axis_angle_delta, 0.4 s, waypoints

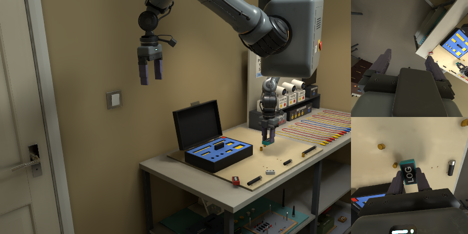R 162 -407 95, 0 0 -100, -93 38 0, 35. L 448 291 545, 0 0 -100, 0 -100 0, 94. Base. Camera -228 1445 803, 43 -85 -29, -90 -44 -4

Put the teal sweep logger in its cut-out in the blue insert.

right position: 9.5 6.2 1.8; rotation: -0.80 0.07 -0.60 0.1; gripper: 2.4
left position: 0.0 0.0 0.0
base: 0.0 0.0 0.0
